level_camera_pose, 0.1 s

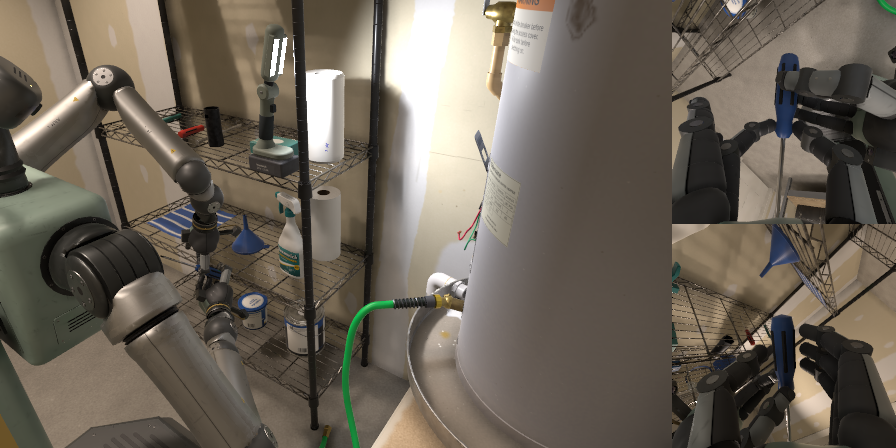R -336 697 983, -29 -4 96, -62 77 -16, 36, tips 0 -28 145, 23 26 147, 0 26 146, -23 26 147. L -365 659 971, -26 95 19, 35 27 -90, 17, tips 0 18 144, 23 -87 141, 0 -16 146, -23 -82 144. Camera 1355, 0 48 88, 100 0 0
R416674496471496596438577484036t500500500i500500500m500500500r500500500 L409665493474595519535527410017t500500500i500500500m500500500r500500500

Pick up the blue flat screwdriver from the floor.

R416674496461502592443578474036 L409665493474595519535527410002t500471485i500499500m500542473
